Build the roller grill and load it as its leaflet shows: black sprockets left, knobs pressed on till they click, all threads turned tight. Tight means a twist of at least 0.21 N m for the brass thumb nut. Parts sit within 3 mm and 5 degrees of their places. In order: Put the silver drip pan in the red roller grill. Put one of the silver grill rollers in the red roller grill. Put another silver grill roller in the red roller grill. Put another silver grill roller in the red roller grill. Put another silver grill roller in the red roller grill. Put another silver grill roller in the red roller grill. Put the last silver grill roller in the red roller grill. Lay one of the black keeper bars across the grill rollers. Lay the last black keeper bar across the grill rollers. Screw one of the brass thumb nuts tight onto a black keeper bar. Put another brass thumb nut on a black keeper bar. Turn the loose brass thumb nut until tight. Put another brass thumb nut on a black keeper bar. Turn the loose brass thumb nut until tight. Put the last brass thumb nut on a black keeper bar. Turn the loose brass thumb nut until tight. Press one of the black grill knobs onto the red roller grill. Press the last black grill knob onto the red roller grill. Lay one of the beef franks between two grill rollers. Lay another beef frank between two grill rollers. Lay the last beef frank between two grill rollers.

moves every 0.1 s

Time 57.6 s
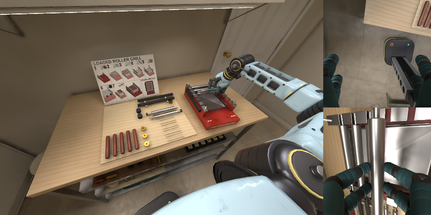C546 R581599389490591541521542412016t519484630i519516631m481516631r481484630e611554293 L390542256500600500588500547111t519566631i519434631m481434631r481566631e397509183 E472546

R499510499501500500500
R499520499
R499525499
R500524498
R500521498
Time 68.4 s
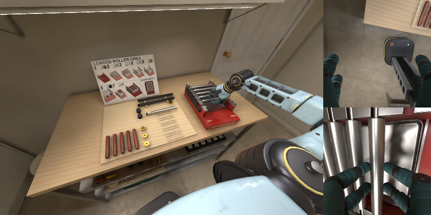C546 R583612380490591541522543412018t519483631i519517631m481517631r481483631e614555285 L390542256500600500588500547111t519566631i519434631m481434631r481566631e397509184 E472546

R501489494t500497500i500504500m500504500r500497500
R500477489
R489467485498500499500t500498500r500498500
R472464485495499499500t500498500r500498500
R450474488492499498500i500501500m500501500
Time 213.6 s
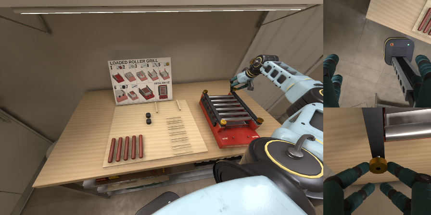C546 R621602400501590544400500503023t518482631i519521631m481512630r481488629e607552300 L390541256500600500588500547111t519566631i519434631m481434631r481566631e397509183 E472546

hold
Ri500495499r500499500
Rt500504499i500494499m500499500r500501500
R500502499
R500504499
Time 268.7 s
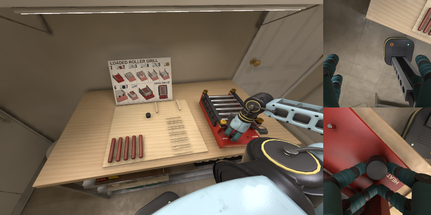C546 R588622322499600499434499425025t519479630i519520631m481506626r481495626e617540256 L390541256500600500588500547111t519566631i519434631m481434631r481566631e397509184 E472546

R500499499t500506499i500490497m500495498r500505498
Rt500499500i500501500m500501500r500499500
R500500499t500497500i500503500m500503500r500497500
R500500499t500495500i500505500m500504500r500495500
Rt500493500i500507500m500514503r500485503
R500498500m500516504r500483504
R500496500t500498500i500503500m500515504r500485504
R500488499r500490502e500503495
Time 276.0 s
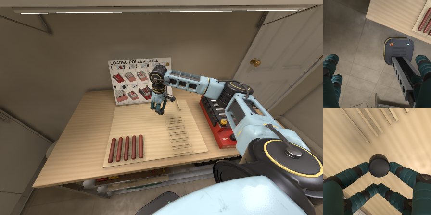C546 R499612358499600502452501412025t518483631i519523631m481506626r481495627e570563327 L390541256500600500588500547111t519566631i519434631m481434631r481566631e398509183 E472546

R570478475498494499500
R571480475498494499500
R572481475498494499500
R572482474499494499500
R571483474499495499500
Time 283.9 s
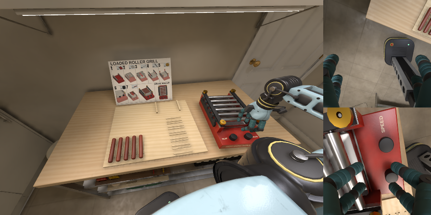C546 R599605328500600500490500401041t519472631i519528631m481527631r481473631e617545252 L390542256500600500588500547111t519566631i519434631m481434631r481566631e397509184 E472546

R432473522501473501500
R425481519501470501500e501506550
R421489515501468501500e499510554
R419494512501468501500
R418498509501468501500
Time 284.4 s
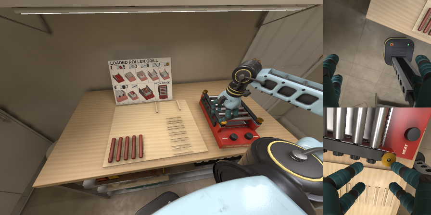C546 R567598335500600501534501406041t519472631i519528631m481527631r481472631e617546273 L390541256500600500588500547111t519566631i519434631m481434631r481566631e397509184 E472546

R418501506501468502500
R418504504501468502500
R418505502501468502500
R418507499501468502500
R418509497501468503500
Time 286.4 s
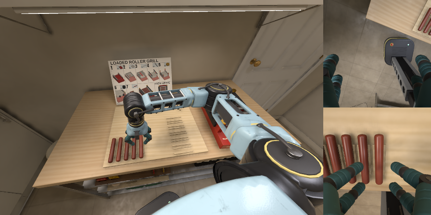C546 R474616313493600498599507514041t519472631i519528631m481527631r481472631e552566330 L390542256500600500588500547111t519566631i519434631m481434631r481566631e398509183 E472546

R500512500t500505500i500495500m500496500r500505500
R501524500501500500500e500505499
R501532500t500505500i500495500m500496500r500505500e501509498
R502532500t500505500i500495500m500496500r500505500
R501528499t500504500i500495500m500496500r500504500
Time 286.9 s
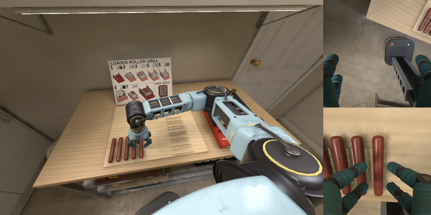C546 R474627313493600499599507514028t519479631i519522631m481523631r481478631e552569329 L390542256500600500588500547111t519566631i519434631m481434631r481566631e398509183 E472546

R501524499m500496500
R501515499t500504499i500493498m500493499r500507498
Rt500501500i500499500m500498500r500501500
hold
hold
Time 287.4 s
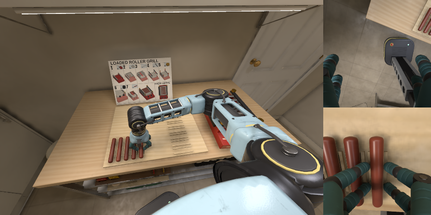C546 R474632313493600499599507514021t519481631i519518631m481518630r481482631e552571328 L390542256500600500588500547111t519566631i519434631m481434631r481566631e398509183 E472546

R501500500
hold
Rt500505500i500495500m500496500r500505500
hold
hold
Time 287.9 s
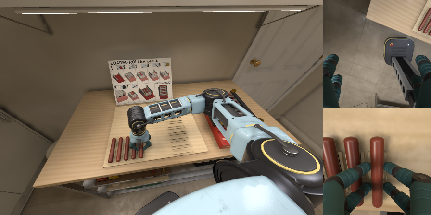C546 R474632313493600499599507514017t519484631i519517632m481517631r481484631e552571328 L390542256500600500588500547111t519566631i519434631m481434631r481566631e398509183 E472546

Rt500501499i500497499m500499499r500502499
R501500499t500504498i500492497m500494498r500507497
Rt500507497i500487495m500489496r500511495
R501494499t500508497i500486494m500487495r500512495
R501483499i500487495
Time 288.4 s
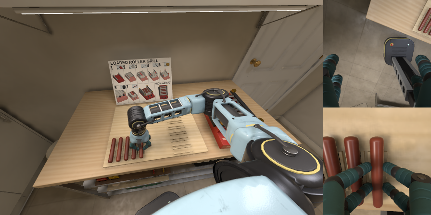C546 R474631313493600499599507514014t519485630i519515631m481516630r481485630e552571328 L390542256500600500588500547111t519566631i519434631m481434631r481566631e398509183 E472546

R507473504500503501500
R520467511500507500500m500489496
R537467520500513500500
R552470528500519499500
R561474532500522499500
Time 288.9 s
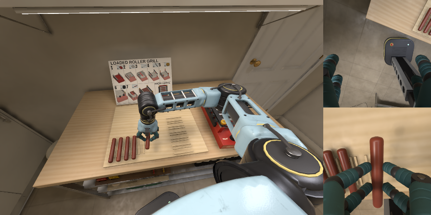C546 R486618320492600501600508498014t519485630i519515631m481515630r481485630e564565328 L390542256500600500588500547111t519566631i519434631m481434631r481566631e398509183 E472546

R565477535499524498500
R566479536499524498500
R566480536499525498500
R567481536500525498500
R567482536500525498500
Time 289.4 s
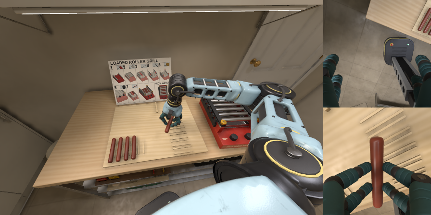C546 R514609335494600502592506462014t519485630i519515631m481515630r481485630e590558318 L390542256500600500588500547111t519566631i519434631m481434631r481566631e398509183 E472546

R568483536500524498500
R568484537499524498500
R568485537499524498500
R567485537499525498500
R567486537500525498500
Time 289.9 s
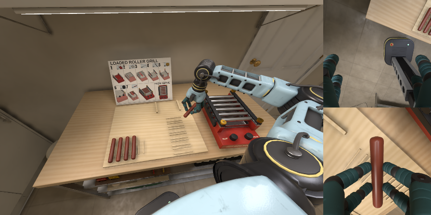C546 R542603351496600502573504432014t519485630i519515631m481515630r481485630e604553304 L390542256500600500588500547111t519566631i519434631m481434631r481566631e397509183 E472546

R567486537500525498500
R568487537500525498500
R568487537499525499500
R568489537499526499500
R568490536499526499500
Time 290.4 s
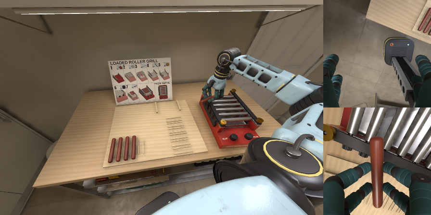C546 R571597368498600501543502410014t519485630i519515631m481515630r481485630e608551299 L390542256500600500588500547111t519566631i519434631m481434631r481566631e397509183 E472546

R567493536500527498500
R565495535500527498500
R557500530500524498500
R544505522500519498500
R528507513500513498500
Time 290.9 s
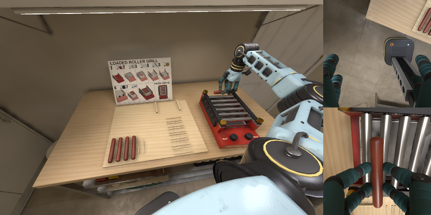C546 R595597381499600500510500401014t519485630i519515631m481515630r481485630e604552304 L390542256500600500588500547111t519566631i519434631m481434631r481566631e397509183 E472546

R514504506
hold
hold
hold
hold
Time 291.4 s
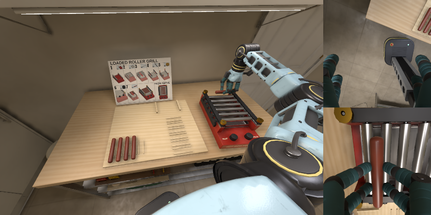C546 R598598382500600500506500400014t519485630i519515631m481515630r481485630e603552306 L390542256500600500588500547111t519566631i519434631m481434631r481566631e397509183 E472546

R500509499501500499500
R500518499
R500522499
R500519499
R500516499
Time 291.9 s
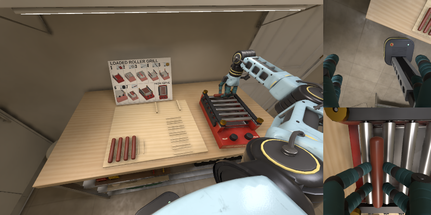C546 R598605382501600501506501400014t519485630i519515631m481515630r481485630e603553305 L390542256500600500588500547111t519566631i519434631m481434631r481566631e397509183 E472546

R500513499
R500508498
R500503498
hold
hold
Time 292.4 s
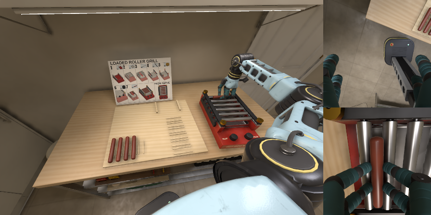C546 R598608382501600501506501400014t519485630i519515631m481515630r481485630e603554305 L390542256500600500588500547111t519566631i519434631m481434631r481566631e397509183 E472546

hold
R499500499t500505498i500491497m500491497r500508497
R499501499t500502499i500497499m500497499r500503499
Rt500499500i500501500m500501500r500499500
R500498499t500497500i500503500m500503500r500497500
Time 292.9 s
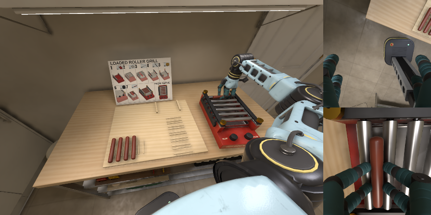C546 R598608382501600501506501400017t519484630i519516631m481516630r481484630e603554305 L390542256500600500588500547111t519566631i519434631m481434631r481566631e397509183 E472546

R500488499t500497500i500504500m500504500r500497500
R498478498500499500500i500503500m500503500
R485473491501495500500t500498500i500502500r500498500
R468475482501489500500i500502500r500498500
R450485471501483500500t500498500
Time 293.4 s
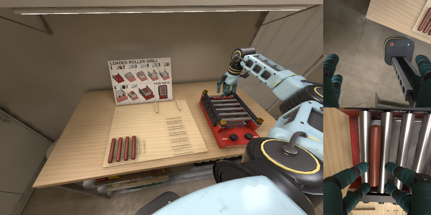C546 R591600379501600502514502401024t519480630i519520631m481520630r481481630e605552303 L390542256500600500588500547111t519566631i519434631m481434631r481566631e397509183 E472546

R438494465500478501500t500499501m500501501r500498501
R431501462500476501500
R429504461500475501500
R429506461500475501500
R429508460500475502500
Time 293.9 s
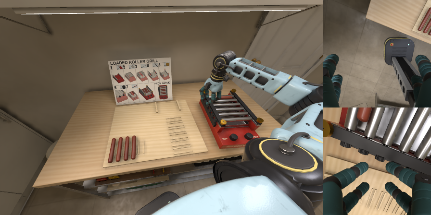C546 R562600364501600504547503412025t519479631i519521631m481521631r481479631e607551299 L390542256500600500588500547111t519566631i519434631m481434631r481566631e397509183 E472546

R429509460499475502500
R429509460499476502500
R429510460499476502500
R429510461500476502500e477512528
R429510461500475502500
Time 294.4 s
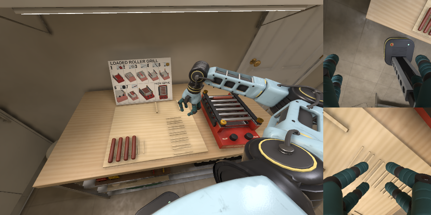C546 R532605347498600504575504434025t519479631i519521631m481521631r481479631e602555307 L390542256500600500588500547111t519566631i519434631m481434631r481566631e398509183 E472546

R429510461500475502500
R429511461500475502500
R430511461500475502500
R430512461500475502500
R430512460500475502500
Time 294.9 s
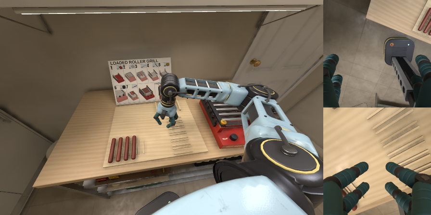C546 R502610331495600503594505466025t519479631i519521631m481521631r481479631e583562322 L390542256500600500588500547111t519566631i519434631m481434631r481566631e398509183 E472546

R430512460499475502500
R430512461499475502500
R432511462499474502500e431511511
R436511464500475503500e436506506
R447509470500478502500e446505501
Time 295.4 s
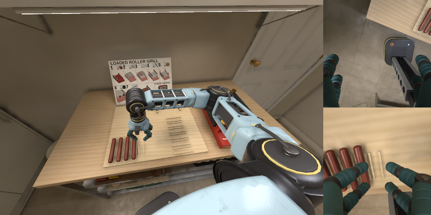C546 R473615316493600500600507502025t519479631i519521631m481521631r481479631e554569329 L390542256500600500588500547111t519566631i519434631m481434631r481566631e398509183 E472546

R461507477500483502500
R477503486500490502500
hold
hold
hold
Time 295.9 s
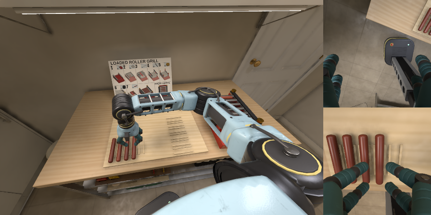C546 R465616311492600499599508514025t519479631i519521631m481521631r481479631e543570329 L390542256500600500588500547111t519566631i519434631m481434631r481566631e398509183 E472546

hold
hold
hold
R502500500
hold
hold
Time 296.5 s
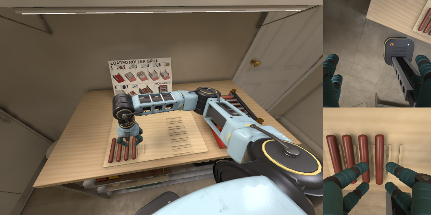C546 R465616311492600499599508514025t519479631i519521631m481521631r481479631e544570329 L390542256500600500588500547111t519566631i519434631m481434631r481566631e398509183 E472546

hold
R502512499t500501499m500498499r500502499
R502524500501500499500t500505499i500494499m500493498r500507498
R502533500t500501500i500501500m500499500r500501500
R502532500t500503499i500496499m500496499r500505499
R502528500t500499501i500501501m500502501r500498501
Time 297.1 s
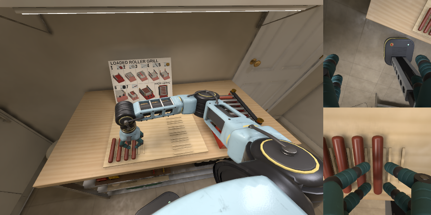C546 R465626312493600499599507514021t519482631i519519630m481517630r481482631e544573327 L390542256500600500588500547111t519566631i519434631m481434631r481566631e398509183 E472546

R501523499
R501515499t500498501
hold
R501502500
hold
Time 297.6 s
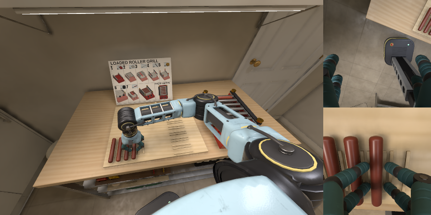C546 R465631312493600500599507514022t519481632i519519631m481518631r481481631e544576327 L390542256500600500588500547111t519566631i519434631m481434631r481566631e398509183 E472546

hold
Rt500506500i500495500m500495500r500505500
hold
Rt500506500r500505500
Rt500502499i500499500m500498500r500502499
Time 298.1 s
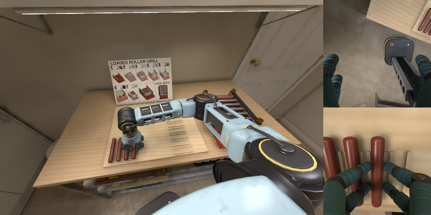C546 R465632312493600500599507514016t519485632i519517631m481516631r481483632e544576327 L390542256500600500588500547111t519566631i519434631m481434631r481566631e398509183 E472546

Rt500505498i500494498m500493498r500508497
Rt500508496i500489496m500488495r500512495
Rt500510496i500487494m500486494r500514494
Ri500487495r500513495
R501493499t500508497
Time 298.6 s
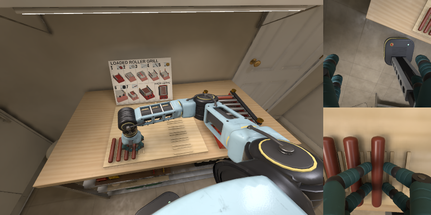C546 R465632312493600500599507514014t519486631i519516630m481515631r481485631e544576327 L390542256500600500588500547111t519566631i519434631m481434631r481566631e398509183 E472546

R502481499
R510470503500503500500
R524465510500507499500
R542466518500513499500
R556470525500519499500
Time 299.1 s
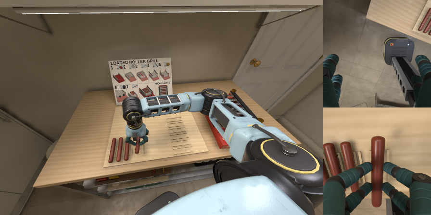C546 R474620315493600501600507504014t519486631i519516630m481515631r481485631e551571328 L390542256500600500588500547111t519566631i519434631m481434631r481566631e398509183 E472546

R566474529500523499500
R570477531500524498500
R571479532499524498500
R571481532499524498500
R571482532499525498500
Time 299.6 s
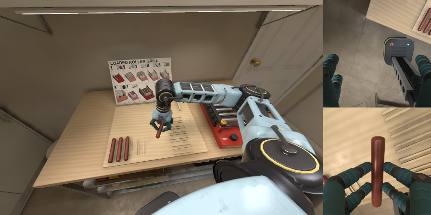C546 R503610329494600502595506469014t519486631i519516630m481515631r481485631e579564323 L390542256500600500588500547111t519566631i519434631m481434631r481566631e398509183 E472546

R572483532499525498500
R572483532500525498500
R573484532500524498500
R572484532500524498500
R572485532499524498500
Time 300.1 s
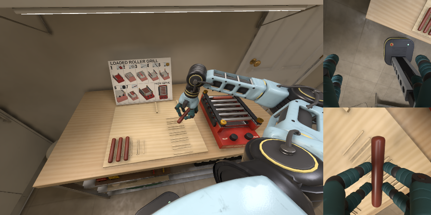C546 R533603343497600503578504438014t519486631i519516630m481515631r481485631e601555308 L390542256500600500588500547111t519566631i519434631m481434631r481566631e397509183 E472546

R572486532499525498500
R572486532499525498500
R572487533499525498500
R573487532499525498500
R573489532500526499500
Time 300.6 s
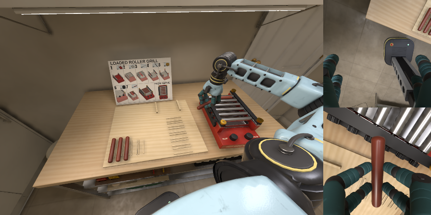C546 R564598357499600501550501414014t519486631i519516630m481515631r481485631e610549296 L390542256500600500588500547111t519566631i519434631m481434631r481566631e397509183 E472546

R573490532500526499500
R572492532500526499500
R570495531499526498500
R561499527499524498500
R547504520500519498500
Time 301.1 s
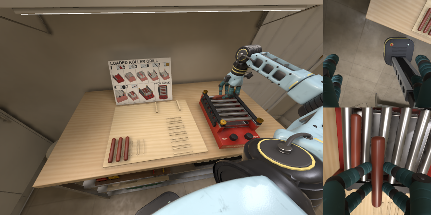C546 R593596370500600499515499401014t519486631i519516630m481515631r481485631e609548296 L390542256500600500588500547111t519566631i519434631m481434631r481566631e397509183 E472546

R530506512501513499500
R515505505501507499500
hold
hold
R500499499
